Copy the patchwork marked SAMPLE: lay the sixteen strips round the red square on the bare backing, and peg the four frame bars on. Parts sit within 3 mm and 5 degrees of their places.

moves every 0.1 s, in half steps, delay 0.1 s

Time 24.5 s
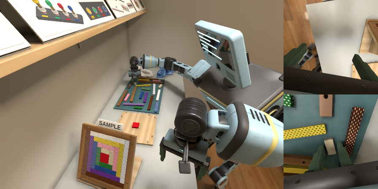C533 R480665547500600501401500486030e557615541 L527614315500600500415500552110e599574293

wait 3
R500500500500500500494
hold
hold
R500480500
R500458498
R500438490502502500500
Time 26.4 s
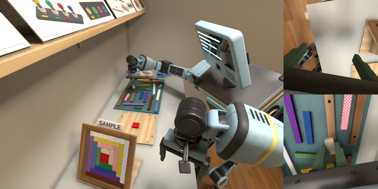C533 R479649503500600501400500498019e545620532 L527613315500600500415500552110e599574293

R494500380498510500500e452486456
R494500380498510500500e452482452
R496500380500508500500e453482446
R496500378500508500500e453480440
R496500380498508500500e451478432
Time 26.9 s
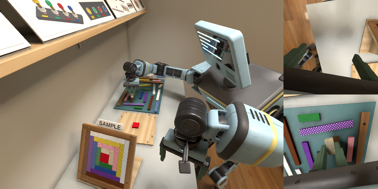C533 R478649470500600501400500506019e532618519 L527613315500600500415500552110e599574293

R496500380498508500500e457476432
R496500382500510500500e458482422
R496500380500510500500e458490410
R496502380500508500500e466482410
R496502386498506502500e470480408
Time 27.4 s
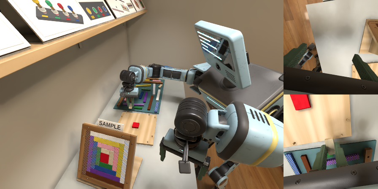C533 R477649437501600501401501515019e520613498 L527613315500600500415500552110e599574293

R497500396498506502500e480488417
R498502422
R498502452
R499502478
hold
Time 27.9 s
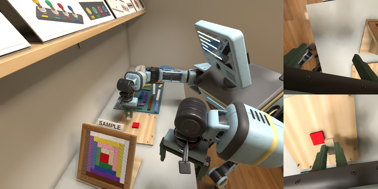C533 R476650413500600501402500519019e515610478 L527614315500600500415500552110e599574293

hold
hold
R502510500498500500500
R504522500494500502500
R504530500490500504500
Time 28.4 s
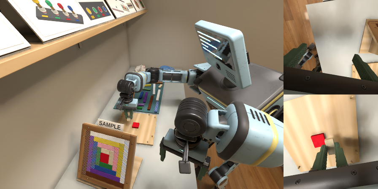C533 R477651412500600499402500519019e515610478 L527614315500600500415500552110e599574293

R504532498490500504500
R504534498492500502500
R502530498492500500500
R500526500
R500518500
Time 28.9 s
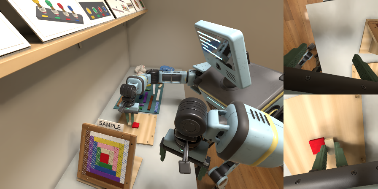C533 R478660412499600491402500519019e516616484 L527614315500600500415500552110e599574293

R502512500
R504506500
R504502500
R504502500
hold
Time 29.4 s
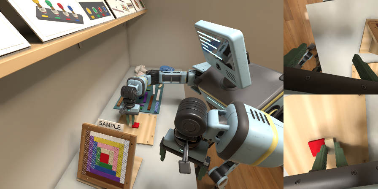C533 R478662412499600491402500519019e516617484 L527614315500600500415500552110e599574293

hold
hold
R500500500500500502510
R500500500500500502507
hold
hold
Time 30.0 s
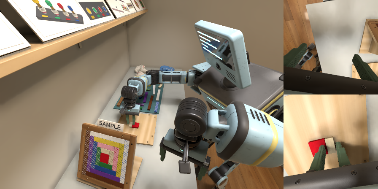C533 R479662412498600491402499519026e516617485 L527614315500600500415500552110e599574293

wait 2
R500482500
R502464502
R507448514500508498500
R516444535502518498540
R531456564502532496540
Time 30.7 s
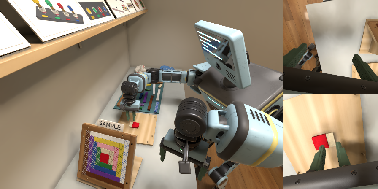C533 R480654414498600491403500523026e516615485 L527614315500600500415500552110e599574293

R546476590502544496535
R555492609502550496500
R558498615500552496500e554498613
R560502617502554494500e563496607
R560502619502554494500e573500604
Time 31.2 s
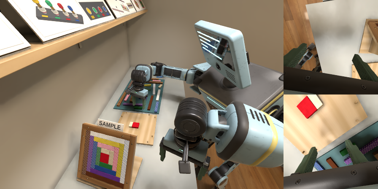C533 R493649441498600493421502561068e525613509 L527614315500600500415500552110e599574293

R560502617502552494500e583500600
R560502617502552494500e592498593
R560500617502552496500
R560502617502552496500
R560502619502552496500
